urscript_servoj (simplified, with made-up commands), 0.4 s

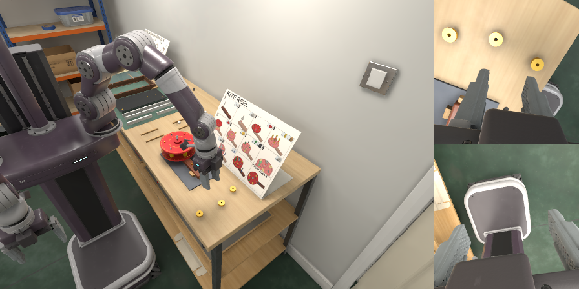R joints -17 16 34 117 0 14 17, 334 -104 100, 0 0 -100, 0 -100 0, 94. L joints 31 26 30 86 4 31 -20, 441 409 133, 11 3 -99, 25 -97 0, 41. Torso joints 725. Base. Camera 896 93 755, -62 46 -64, 60 80 0
right: servoj([-0.2993, 0.2774, 0.5848, 2.0338, -0.0021, 0.2462, 0.3011])
right: rq_move(0)
left: servoj([0.5421, 0.4560, 0.5320, 1.4978, 0.0697, 0.5446, -0.3496])
left: rq_move(144)
set_torso([0.725])
set_base([0.000, 0.000, 0.0000])

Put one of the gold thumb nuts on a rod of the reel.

right: servoj([-0.2992, 0.2740, 0.5861, 2.0377, -0.0023, 0.2438, 0.3013])
left: servoj([0.5509, 0.7606, 0.4453, 1.2326, 0.0021, 0.6912, -0.0359])
